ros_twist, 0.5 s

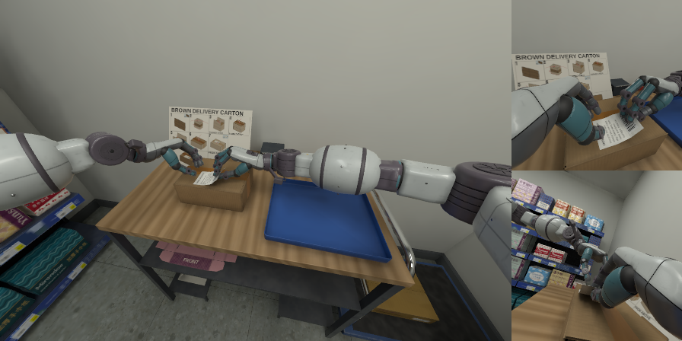R 717 100 143, 0 77 -64, 31 60 73, 0, tips 21 50 152, 29 65 154, 6 69 153. L 744 192 156, 0 -59 -81, -95 25 -18, 27, tips 21 -34 153, 30 -82 155, 6 -82 154. Base. Camera 225 -5 535, 79 -4 -61, -6 -100 0

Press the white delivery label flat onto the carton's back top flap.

right_twist: {linear: {x: 0.001, y: -0.001, z: -0.001}, angular: {x: 0.00, y: 0.00, z: 0.00}}
right_gripper: {position: 0.000}
right_thumb: {thumb_x: 0.000, thumb_y: 0.000, thumb_z: 0.000}
right_index: {index_x: 0.000, index_y: 0.000, index_z: 0.000}
right_middle: {middle_x: 0.000, middle_y: 0.000, middle_z: 0.000}
left_twist: {linear: {x: -0.007, y: -0.035, z: -0.050}, angular: {x: 0.00, y: 0.00, z: 0.00}}
left_gripper: {position: 0.027}
left_thumb: {thumb_x: 0.000, thumb_y: 0.000, thumb_z: 0.000}
left_index: {index_x: 0.000, index_y: 0.000, index_z: 0.000}
left_middle: {middle_x: 0.000, middle_y: 0.000, middle_z: 0.000}
cmd_vel: {linear: {x: 0.000, y: 0.000}, angular: {z: 0.000}}
